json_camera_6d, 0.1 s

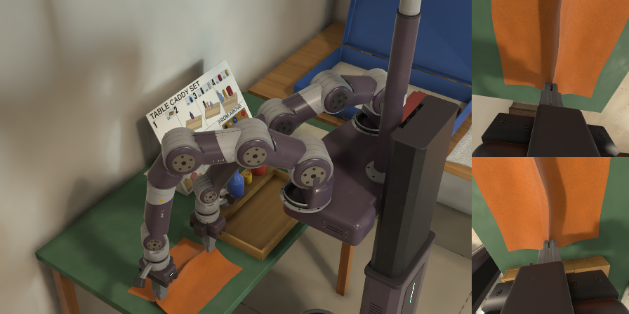R -79 262 1997, 1 78 63, -81 -36 46, 2. L -206 372 1861, 1 78 62, 81 36 -46, 2. Base. Camera 2293, -1 -78 -62
{"right": {"position": [-0.079, 0.262, 1.997], "rotation": [-0.580, 0.514, -0.632, -0.814, -0.358, 0.457], "gripper": 0.002}, "left": {"position": [-0.206, 0.372, 1.861], "rotation": [0.586, -0.506, 0.633, 0.810, 0.360, -0.462], "gripper": 0.002}, "base": [0.000, 0.000, 0.000]}

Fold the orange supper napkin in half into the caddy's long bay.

{"right": {"position": [-0.079, 0.231, 1.973], "rotation": [-0.580, 0.516, -0.630, -0.815, -0.356, 0.458], "gripper": 0.000}, "left": {"position": [-0.206, 0.342, 1.837], "rotation": [0.583, -0.508, 0.633, 0.812, 0.358, -0.461], "gripper": 0.000}, "base": [0.000, 0.000, 0.000]}
